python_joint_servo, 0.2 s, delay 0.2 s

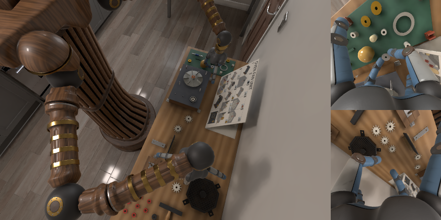R joints 70 86 -84 107 88 -97 -48, 632 -436 1136, 0 0 -100, 10 99 0, 44, tips 0 -32 179, 146 0 157, 0 32 179, -146 0 157. L joints 47 89 -112 95 -97 73 59, 698 304 932, -1 10 -100, 99 14 0, 21, tips 0 20 178, 124 0 173, 0 -20 178, -129 0 171. Torso joints 420. Base. Camera 558 -538 1938, -11 39 -91, 98 22 -2
right.servo_j([1.223, 1.508, -1.464, 1.867, 1.538, -1.685, -0.832])
right.gripper.move(0.044)
right.move_thumb(0.000, -0.032, 0.179)
right.move_index(0.146, 0.000, 0.157)
right.move_middle(0.000, 0.032, 0.179)
right.move_ring(-0.146, 0.000, 0.157)
left.servo_j([0.816, 1.551, -1.957, 1.662, -1.692, 1.267, 1.027])
left.gripper.move(0.021)
left.move_thumb(0.000, 0.020, 0.178)
left.move_index(0.124, 0.000, 0.173)
left.move_middle(0.000, -0.020, 0.178)
left.move_ring(-0.129, 0.000, 0.171)
torso.move(0.420)
base.move(0.000, 0.000, 0.000)

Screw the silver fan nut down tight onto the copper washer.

right.move_thumb(0.000, -0.031, 0.179)
right.move_middle(0.000, 0.031, 0.179)
left.servo_j([0.827, 1.662, -1.868, 1.826, -1.605, 1.346, 1.141])
left.gripper.move(0.006)
left.move_thumb(0.000, 0.013, 0.174)
left.move_index(0.116, 0.000, 0.176)
left.move_middle(0.000, -0.009, 0.173)
left.move_ring(-0.124, 0.000, 0.173)
